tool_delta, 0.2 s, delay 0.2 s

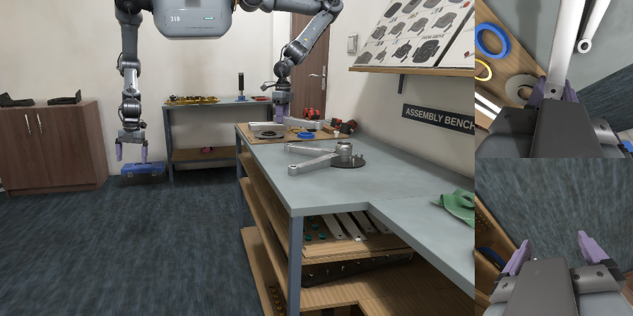R -449 373 1200, -11 99 -5, -99 -10 6, 94. L 187 243 1311, -1 100 0, -63 0 -78, 34. Base. Camera 363, -1 30 95, 100 3 0

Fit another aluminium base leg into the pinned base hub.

R500500500 L609553499501501525466 B500500500
